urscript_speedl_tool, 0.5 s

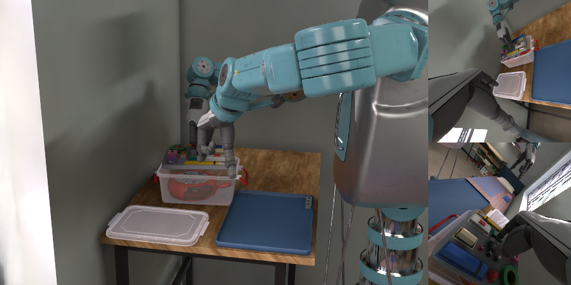R -39 462 1413, 0 100 -4, -15 -4 -99, 0, tips 15 37 123, 17 55 125, 6 45 63. L 5 377 1051, 0 100 0, 55 0 -83, 71, tips 15 12 123, 15 -104 124, 6 -44 74. Base. Camera 598, 0 30 95, 100 -1 0

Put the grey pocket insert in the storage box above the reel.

speedl(in_tool([-0.007, -0.008, -0.001, 0.00, 0.00, 0.00]), a=5) # right
rq_move(254) # right
set_thumb([0.000, 0.000, 0.000]) # right
set_index([0.000, 0.000, 0.000]) # right
set_middle([0.000, 0.000, 0.000]) # right
speedl(in_tool([0.000, 0.000, 0.000, 0.00, 0.00, 0.00]), a=5) # left
rq_move(64) # left
set_thumb([0.000, 0.000, 0.000]) # left
set_index([0.000, 0.000, 0.000]) # left
set_middle([0.000, 0.000, 0.000]) # left
set_base([0.000, 0.000, 0.000])
